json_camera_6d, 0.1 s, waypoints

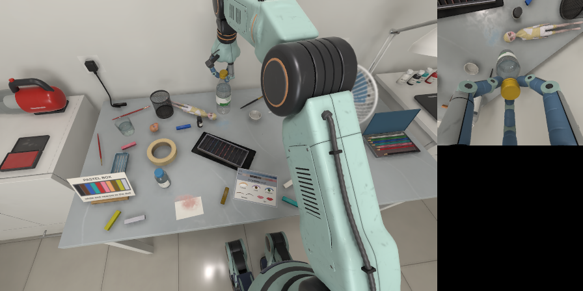R 21 -266 704, -2 42 91, -42 -83 37, 23, tips 0 -22 145, 19 10 145, -14 7 144. Base. Head -10 56. Camera 635, 0 -56 -83
{"arm": {"position": [0.021, -0.266, 0.704], "rotation": [-0.906, 0.376, -0.196, -0.423, -0.828, 0.369], "gripper": 0.023, "thumb": [0.000, -0.022, 0.145], "index": [0.019, 0.010, 0.145], "middle": [-0.014, 0.007, 0.144]}, "base": [0.000, 0.000, 0.000], "head": [-0.176, 0.976]}

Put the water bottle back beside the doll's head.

{"arm": {"position": [0.021, -0.266, 0.704], "rotation": [-0.902, 0.383, -0.200, -0.431, -0.824, 0.367], "gripper": 0.049, "thumb": [0.000, -0.035, 0.146], "index": [0.030, 0.017, 0.146], "middle": [-0.030, 0.017, 0.145]}, "base": [-0.001, 0.000, -0.001], "head": [-0.181, 0.974]}
